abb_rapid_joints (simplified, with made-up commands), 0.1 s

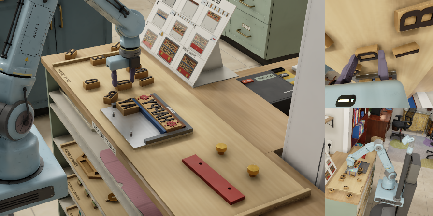R joints -31 23 -21 113 -3 53 80, 490 112 34, 0 0 -100, 100 0 0, 50. Torso joints 396. Camera -199 -1320 860, 43 75 -51, 88 -48 3
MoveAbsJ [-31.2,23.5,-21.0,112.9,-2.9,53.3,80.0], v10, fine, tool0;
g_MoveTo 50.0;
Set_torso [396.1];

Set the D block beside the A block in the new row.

g_MoveTo 40.1;
